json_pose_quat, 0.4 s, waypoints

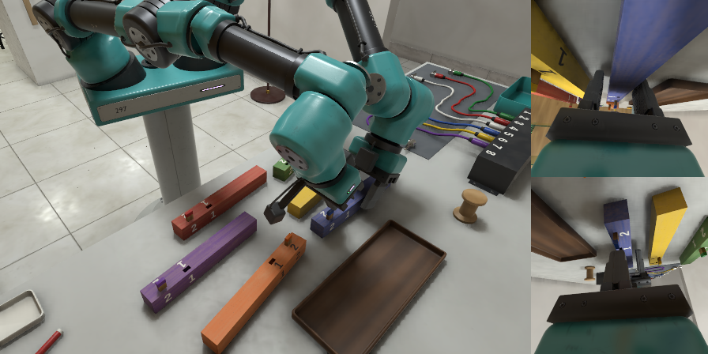R 819 71 73, -9 47 -88, -98 -20 -1, 0. L 797 147 27, 10 -46 -88, 98 20 1, 47. Camera 1138 -262 489, -66 39 -64, 50 86 1
{"right": {"position": [0.819, 0.071, 0.073], "rotation": [0.159, -0.751, 0.613, 0.188], "gripper": 0.000}, "left": {"position": [0.797, 0.147, 0.027], "rotation": [0.192, 0.612, 0.751, -0.152], "gripper": 0.047}}

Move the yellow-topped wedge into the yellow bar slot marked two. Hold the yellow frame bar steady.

{"right": {"position": [0.813, 0.074, 0.082], "rotation": [0.159, -0.752, 0.612, 0.188], "gripper": 0.040}, "left": {"position": [0.790, 0.155, 0.062], "rotation": [0.193, 0.613, 0.751, -0.151], "gripper": 0.022}}
